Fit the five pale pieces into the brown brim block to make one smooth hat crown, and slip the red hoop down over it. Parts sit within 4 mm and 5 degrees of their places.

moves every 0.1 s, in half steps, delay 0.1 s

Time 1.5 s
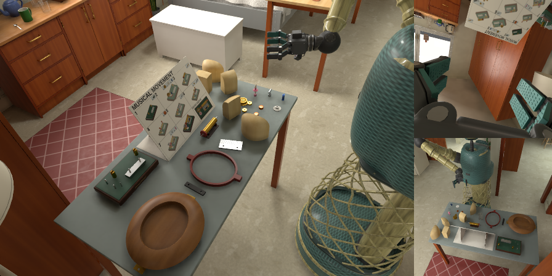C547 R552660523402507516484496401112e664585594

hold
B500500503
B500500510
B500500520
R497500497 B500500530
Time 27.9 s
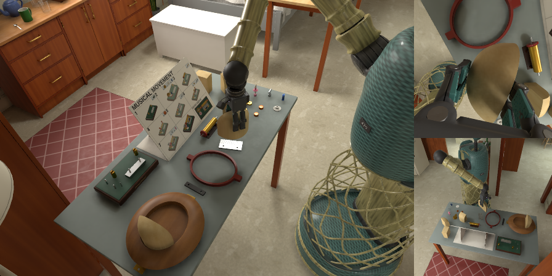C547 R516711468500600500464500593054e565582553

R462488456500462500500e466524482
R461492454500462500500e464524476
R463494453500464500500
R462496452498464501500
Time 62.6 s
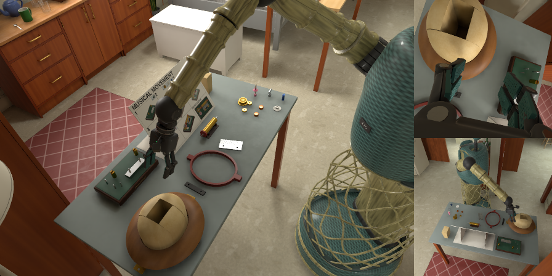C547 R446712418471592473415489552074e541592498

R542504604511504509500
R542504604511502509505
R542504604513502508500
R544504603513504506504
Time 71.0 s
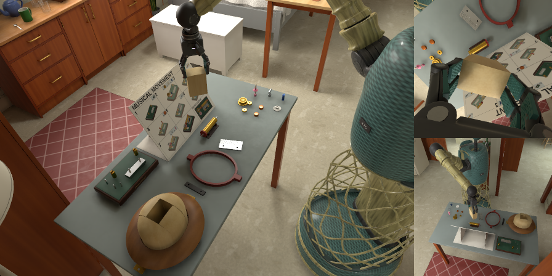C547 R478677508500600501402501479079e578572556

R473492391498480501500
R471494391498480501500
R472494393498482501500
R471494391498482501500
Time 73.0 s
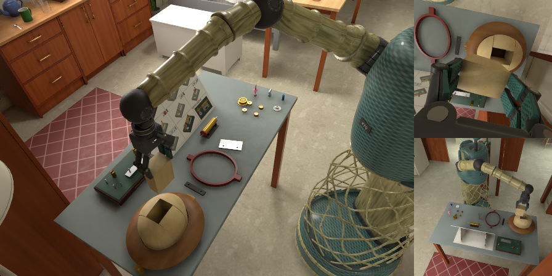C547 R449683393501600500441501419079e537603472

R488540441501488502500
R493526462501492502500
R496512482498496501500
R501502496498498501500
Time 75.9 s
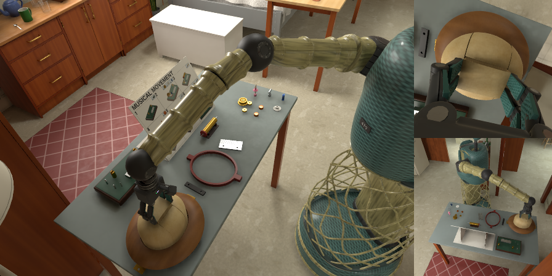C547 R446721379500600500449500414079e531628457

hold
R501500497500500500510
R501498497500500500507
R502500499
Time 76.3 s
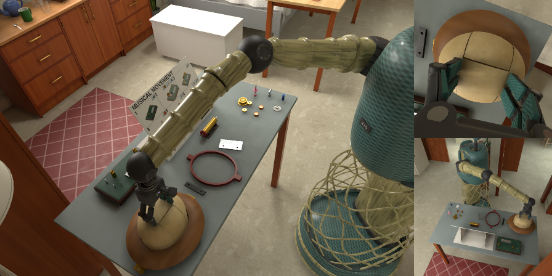C547 R446723379500600500449500414087e531629457

R501500502
hold
hold
hold
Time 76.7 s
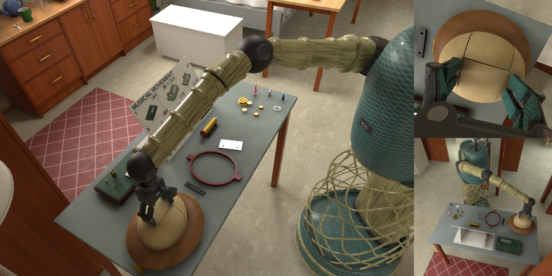C547 R446723379500600500449500414086e531629457

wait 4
R501500497
hold
hold
hold
R501480502e499494509
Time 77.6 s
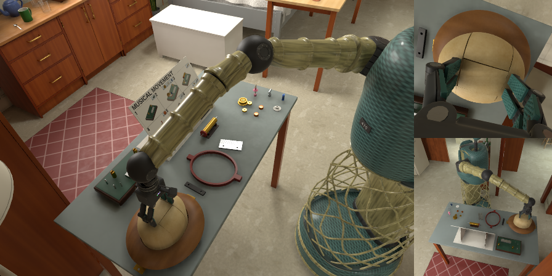C547 R446723379500600500449500414086e531629457

R502462506499500503500
R504454530495500510500
R509458558490502520500
R514472584486502528500
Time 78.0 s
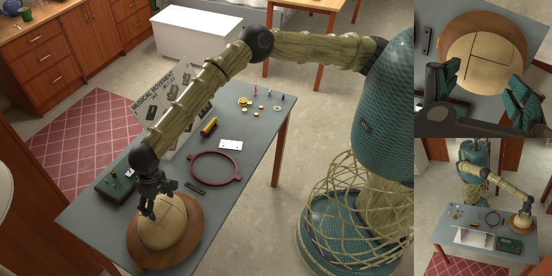C547 R447716383495600497449495414086e531623462

R516492596486500532491
R518500602486500532500
R518498604488500532473
R519492610491500529500
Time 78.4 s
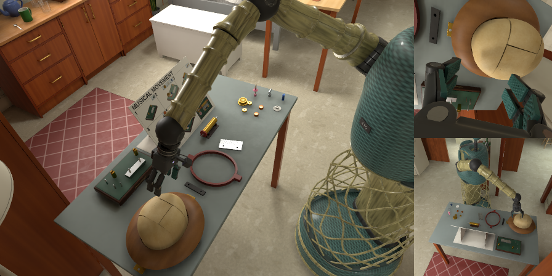C547 R450714403471595487452474416086e537600483

R520486607496500525462
R519488605499502517500
R518492604501502510500
R518508604506502500500e517478556
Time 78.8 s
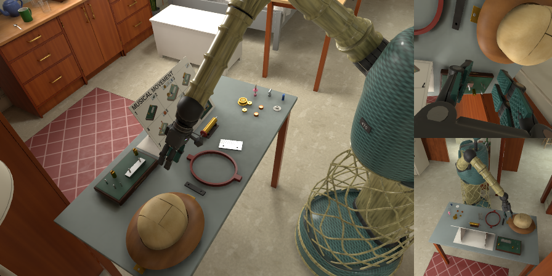C547 R454712426456588483457463417048e549582492

R518524602509502489500e496508580
R515550594511502477500e473538594
R517568581511500471500
R516580571511500464500
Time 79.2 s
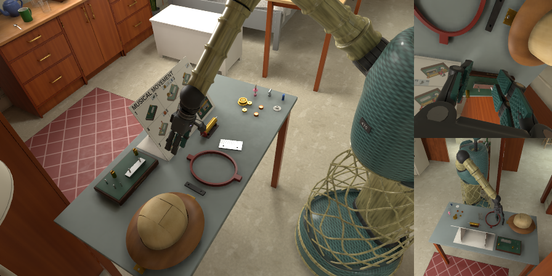C547 R457717445462592488454471416048e549582507

R514582567510500463500
R513580563511500464500
R513572557511500469500
R512554540507500477500
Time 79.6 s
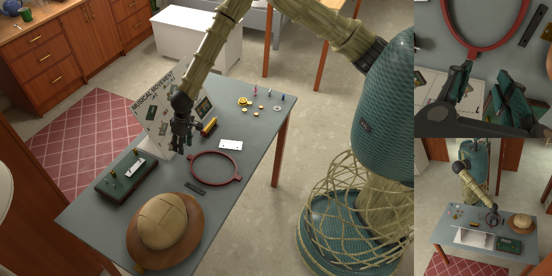C547 R461736462490599497449492414048e539599521

R508536525505500484500
R504516511
R501504502501500497500
hold
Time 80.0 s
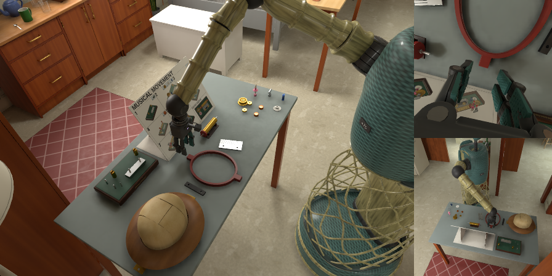C547 R462743467500600500449500414048e535607524

R501500497
R501502497
R501514497
R502530499
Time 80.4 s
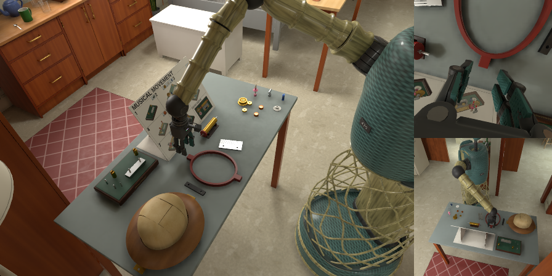C547 R462743466500600500449500414048e535607524

R502548499
R502558499498502501500
R502552499
R501536502
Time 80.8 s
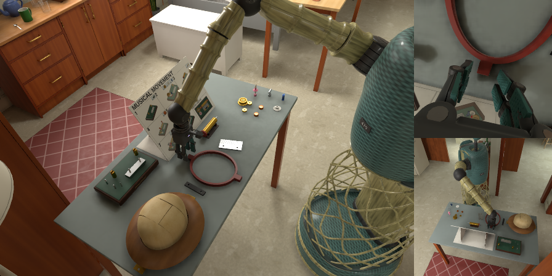C547 R463754466500600500448500415048e532613522

R502518499
R502506499
R499498498
hold
hold
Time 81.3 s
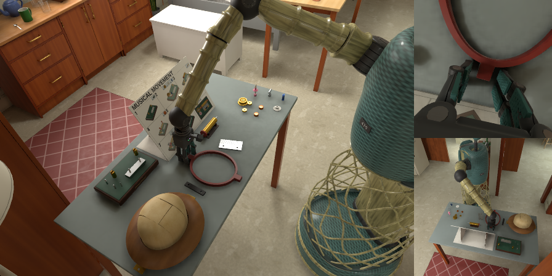C547 R463757467500600499448499415048e530616521

hold
R502500499500500500462
R503500501
hold
R500498500
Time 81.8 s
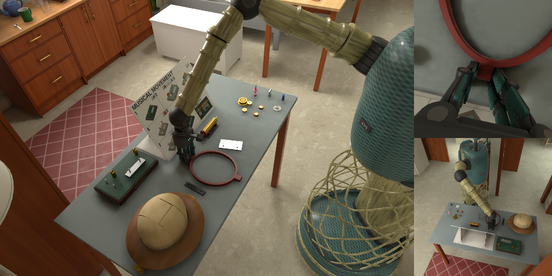C547 R463757467500600499448499415023e531615521

hold
hold
R500490500
R500472500
R501448496500506500500e514472510
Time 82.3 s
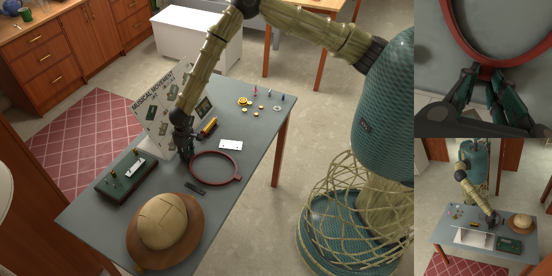C547 R462756467500600499448499415023e531615521

R502426489499516498500e520460504
R502418480499526498500e523452492
R502422476502534499500e522452484
R502428474502538499500e522452478
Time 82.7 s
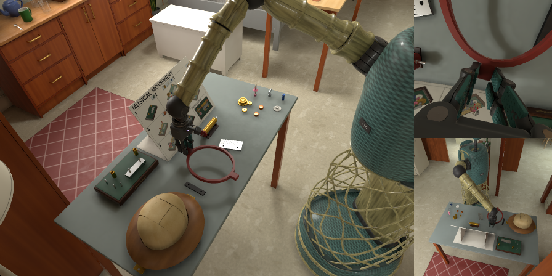C547 R463741464500600499436499423023e535606522

R500430475499538498500e521454474
R500432475499538498500e523456473
R502434474500536500500e523458473
R502438470500536500500
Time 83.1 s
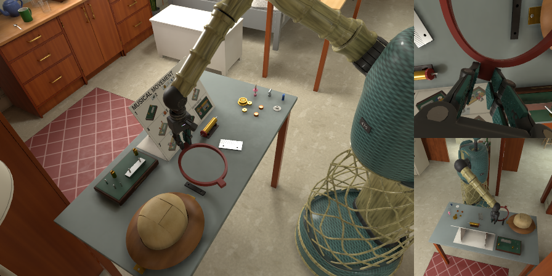C547 R463726459500600500417500444023e540596516

R501440466500538500500
R501448460500538500500
R500456458500538500500
R502468451499536498500
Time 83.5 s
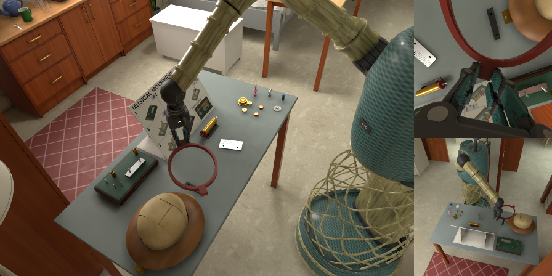C547 R463714451499600500405499470023e544588508

R501478442499536498500
R501488434498536501500
R501496428498538501500
R503502427500538500500
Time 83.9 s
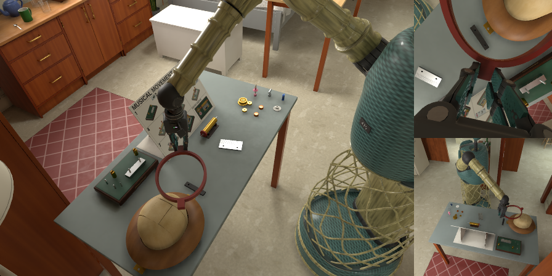C547 R463710438500600500400500498023e546585496

R501506428500536500500
R501508428498536501500
R501508428499538503500
R503512427499536503500
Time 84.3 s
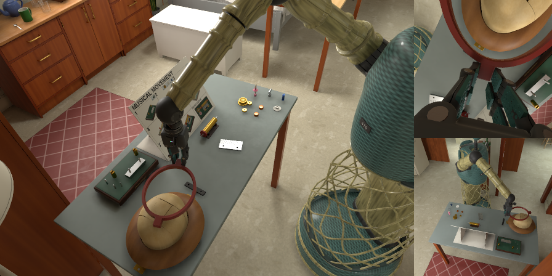C547 R463712423500600500403500526023e547586480

R501516430498534501500
R502518444498528501500
R502518461500520500500
R501514478500512500500
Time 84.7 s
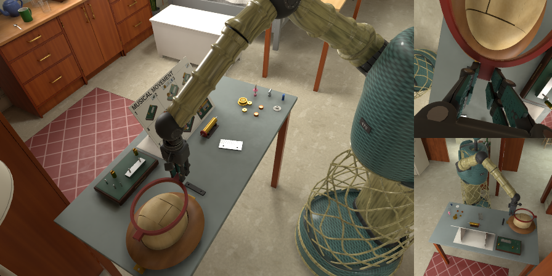C547 R464715410500600500412500548023e548590466

hold
hold
R501498502499500503500
hold
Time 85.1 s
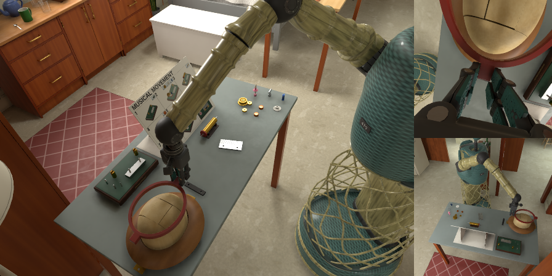C547 R463717408500600500414500551023e547592463

hold
R501516502498500501500
R500534506
R500548506
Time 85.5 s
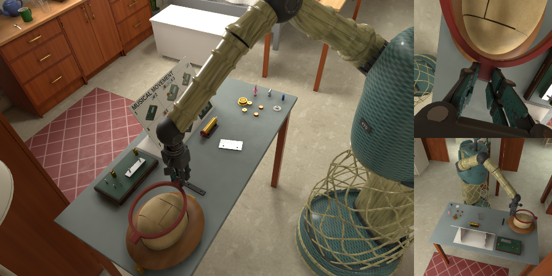C547 R464719408499600500414499551023e547592463

R499548503
R501548497
R499548498
R500550500
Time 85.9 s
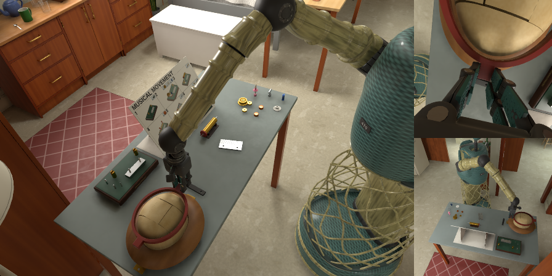C547 R463728409499600500414499551023e544597462

R500548500
R500544500
R501538502
R501532502
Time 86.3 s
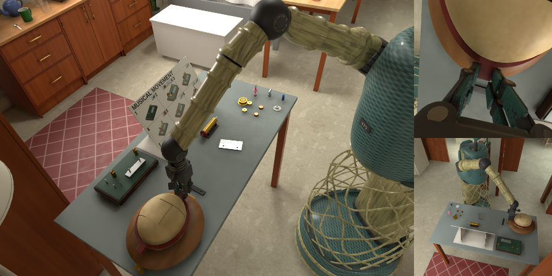C547 R463740409499600499414500551023e541603460

R501526502
R500512500
hold
hold
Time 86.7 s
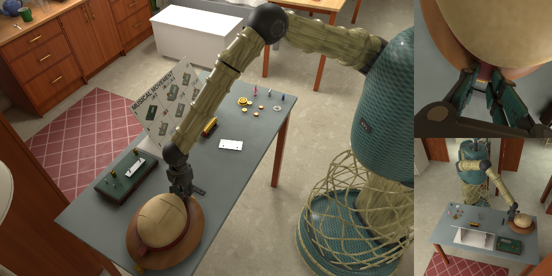C547 R463744409499600499414499551023e539606459

hold
R501500502500502500513
hold
hold
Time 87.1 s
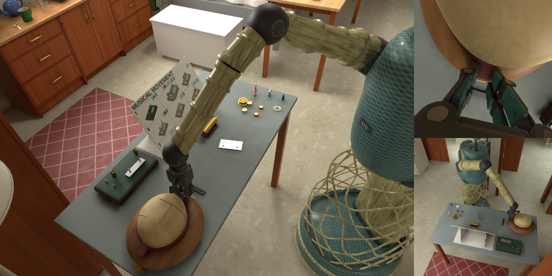C547 R463744409499600499414499551030e539606459

hold
R501498497
R501484497
R504466499500500500514
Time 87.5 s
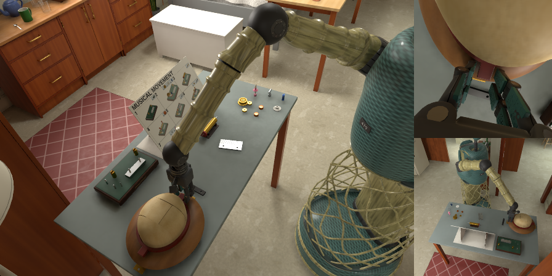C547 R463744409499600499414499552036e540606459

R511442509
R522428522500500500539
R533422535
R543424545499500498540
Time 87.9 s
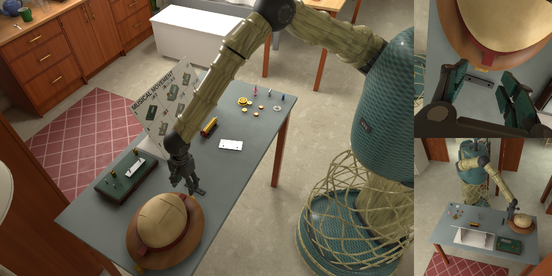C547 R466733411499600499414499552063e544597462

R545430546
R541438541500500500522
R532452531
R520468523501500497500
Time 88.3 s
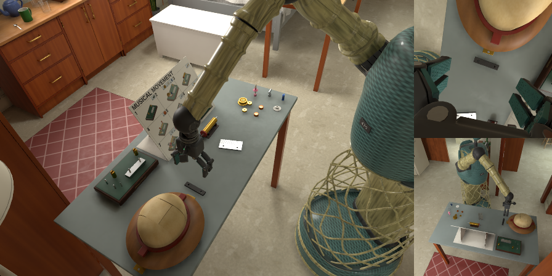C547 R476717421498600499414499552111e553582470

R510486511
hold
hold
hold
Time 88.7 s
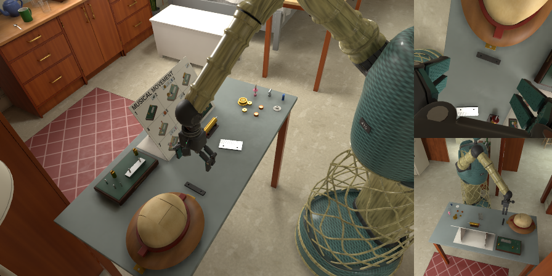C547 R477714423499600499414500552112e555578473

hold
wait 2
R501500497
hold
hold
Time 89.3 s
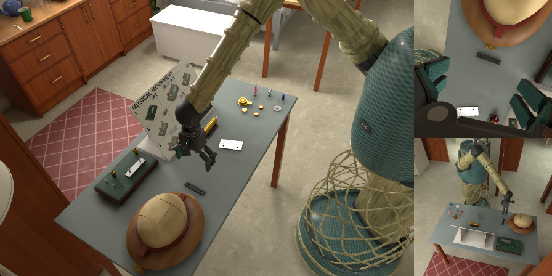C547 R478714423499600499414500552112e555578473

hold
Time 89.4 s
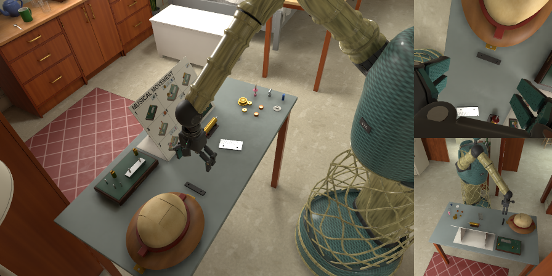C547 R478714423499600499414500552112e555578473

hold
hold
hold
hold
R501500502
hold
hold
R500498500
done
